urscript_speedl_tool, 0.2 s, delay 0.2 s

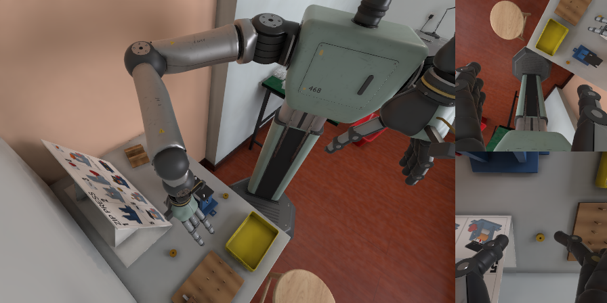R -61 683 283, 1 100 1, 82 0 -58, 63, tips 0 -41 145, 23 102 129, 0 40 147, -23 99 132. L 318 285 259, 0 100 0, -96 0 28, 126, tips 0 76 145, 23 -74 147, 0 -74 147, -23 -74 147. Base. Camera 1560, 10 75 65, 99 -13 0

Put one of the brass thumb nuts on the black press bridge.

speedl(in_tool([-0.097, 0.063, 0.087, 0.01, 0.02, 1.35]), a=5) # right
rq_move(127) # right
set_thumb([0.000, 0.000, 0.000]) # right
set_index([0.000, 0.000, 0.000]) # right
set_middle([0.000, 0.000, 0.000]) # right
set_ring([0.000, 0.000, 0.000]) # right
speedl(in_tool([0.000, 0.000, 0.000, 0.00, 0.00, 0.00]), a=5) # left
rq_move(0) # left
set_thumb([0.000, 0.000, 0.000]) # left
set_index([0.000, 0.000, 0.000]) # left
set_middle([0.000, 0.000, 0.000]) # left
set_ring([0.000, 0.000, 0.000]) # left
set_base([0.000, 0.000, 0.00])
